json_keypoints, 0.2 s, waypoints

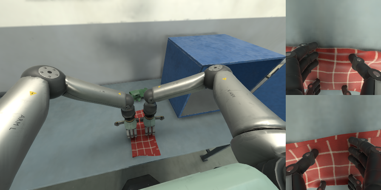R 460 -127 19, -1 1 -100, -100 7 1, 65, tips 0 -42 145, 23 40 147, 0 41 147, -23 41 146. L 466 -10 20, -1 -1 -100, 100 -6 -1, 66, tips 0 43 145, 23 -41 146, 0 -40 146, -23 -41 146. Base. Head -12 45. Camera 135 -18 692, 69 -15 -71, -21 -98 0
{"right": {"points": [461.2, -127.3, 139.0, 503.0, -129.8, 18.7, 417.9, -123.5, 19.2], "thumb": [0.0, -42.3, 144.9], "index": [23.0, 40.3, 146.5], "middle": [0.0, 40.8, 146.7], "ring": [-23.0, 40.8, 146.4]}, "left": {"points": [467.8, -8.6, 139.6, 509.2, -13.0, 19.1, 423.4, -7.6, 20.1], "thumb": [0.0, 43.1, 145.2], "index": [23.0, -40.7, 146.5], "middle": [0.0, -40.5, 146.4], "ring": [-23.0, -41.1, 146.3]}, "base": [0.0, 0.0, 0.000], "head": [-0.209, 0.784]}

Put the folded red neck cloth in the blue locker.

{"right": {"points": [461.2, -127.7, 137.1, 503.1, -130.1, 16.8, 417.7, -123.8, 17.4], "thumb": [0.0, -42.6, 144.8], "index": [23.0, 40.4, 146.5], "middle": [0.0, 40.6, 146.7], "ring": [-23.0, 41.5, 146.4]}, "left": {"points": [467.9, -8.1, 136.8, 509.3, -12.4, 16.3, 423.5, -7.1, 17.3], "thumb": [0.0, 42.0, 145.2], "index": [23.0, -41.1, 146.5], "middle": [0.0, -40.2, 146.4], "ring": [-23.0, -41.4, 146.3]}, "base": [-0.1, -0.1, 0.000]}
